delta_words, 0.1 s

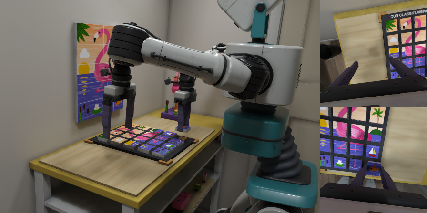R 123 381 1197, 0 100 0, 48 0 88, 48. L -132 333 973, -4 100 2, 47 0 88, 120. Base. Camera 455, 1 24 97, 100 -6 0

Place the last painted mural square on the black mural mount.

R left 1 down 14 near 13 tipaway 0 close 3 L right 9 up 13 near 47 tipnear 1 tipright 2
